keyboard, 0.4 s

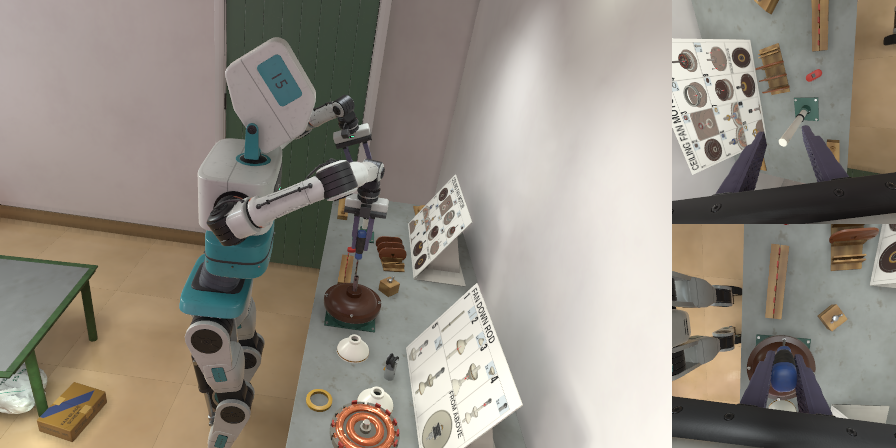R 171 816 1357, 0 100 0, 99 0 -14, 29. L 180 703 1712, 39 91 10, -92 39 3, 55. Base. Camera 1024, 5 48 87, 99 -11 0

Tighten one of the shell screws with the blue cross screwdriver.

R> r12 s1 q1 x29
